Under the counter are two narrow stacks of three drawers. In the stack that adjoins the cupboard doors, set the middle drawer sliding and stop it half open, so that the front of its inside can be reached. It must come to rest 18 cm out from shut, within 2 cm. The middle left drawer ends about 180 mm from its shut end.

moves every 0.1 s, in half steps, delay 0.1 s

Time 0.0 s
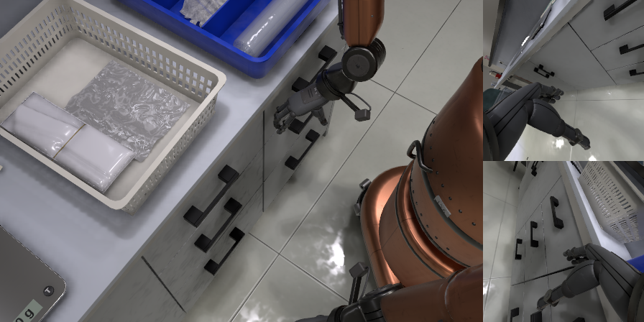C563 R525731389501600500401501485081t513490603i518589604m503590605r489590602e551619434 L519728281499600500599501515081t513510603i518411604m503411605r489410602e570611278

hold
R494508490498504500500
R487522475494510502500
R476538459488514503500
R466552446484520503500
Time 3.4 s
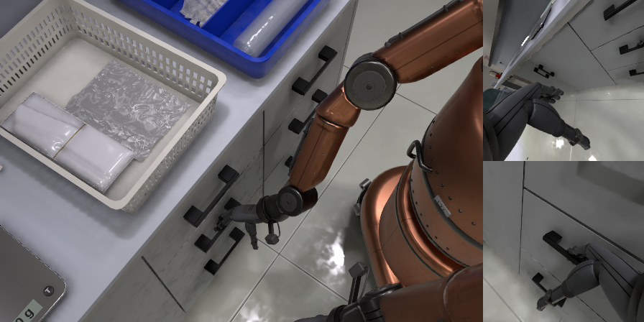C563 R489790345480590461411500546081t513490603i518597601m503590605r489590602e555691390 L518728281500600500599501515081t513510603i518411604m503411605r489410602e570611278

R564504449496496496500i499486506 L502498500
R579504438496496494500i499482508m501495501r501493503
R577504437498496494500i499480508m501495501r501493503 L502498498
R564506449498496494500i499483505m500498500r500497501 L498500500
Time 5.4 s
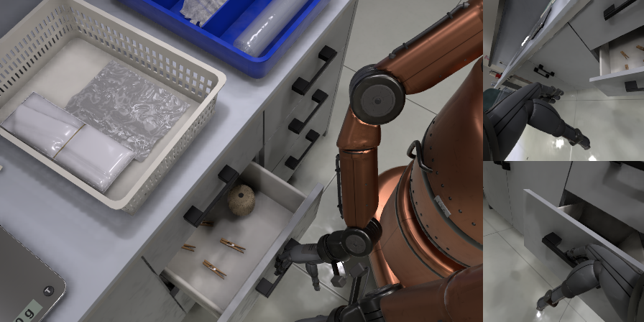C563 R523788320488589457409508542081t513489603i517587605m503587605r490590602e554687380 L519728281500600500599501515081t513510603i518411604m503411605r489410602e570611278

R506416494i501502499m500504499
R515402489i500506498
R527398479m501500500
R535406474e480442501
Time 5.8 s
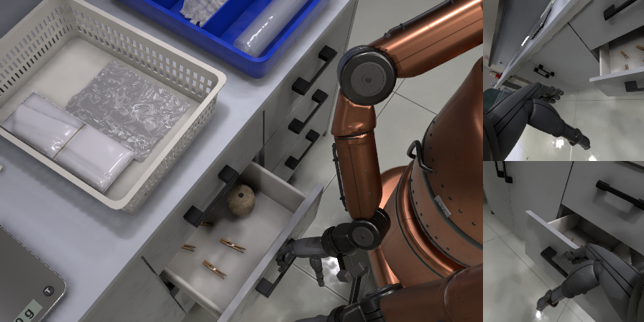C563 R524771318488589457409508542081t513489603i518583606m503591605r490590602e547675382 L519728281499600500599501515081t513510603i518411604m503411605r489410602e570611278

R535426472
R531446475m500499501
R519470485i500503499
R508490494
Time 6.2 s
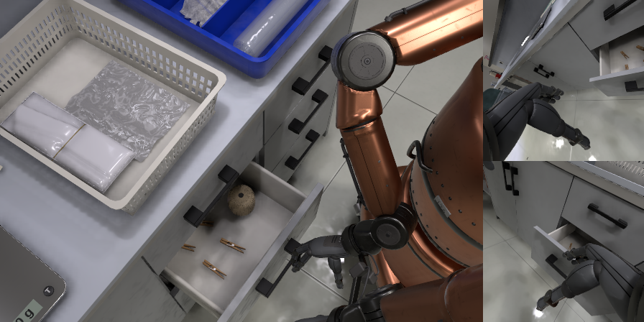C563 R532755313488590457409508542081t513489603i518586605m504590605r490590602e544665381 L519728281499600500599501515081t513510603i518411604m503411605r489410602e570611278

hold
hold
hold
hold
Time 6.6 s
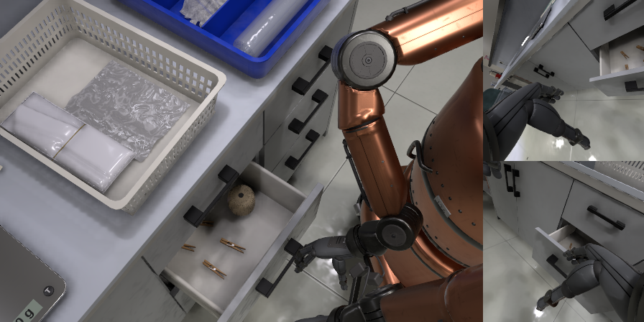C563 R533754312488590457409508542081t513489603i518588605m503590606r490590602e544664380 L519728281499600500599501515081t513510603i518411604m503411605r489410602e570611278

hold
hold
hold
hold
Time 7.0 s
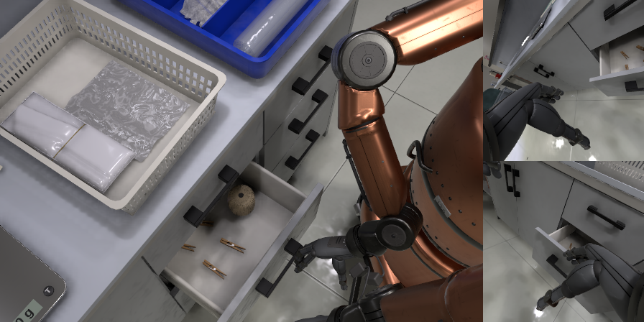C563 R533754312488590457409508542081t513489603i518588605m503590606r490590602e544664380 L519728281499600500599501515081t513510603i518411604m503411605r489410602e570611278

hold
hold
hold
hold
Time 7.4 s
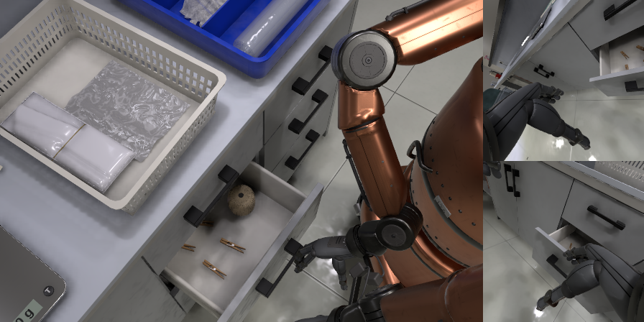C563 R533754312488590457409508542081t513489603i518588605m503590606r490590602e544664380 L519728281499600500599501515081t513510603i518411604m503411605r489410602e570611278

done
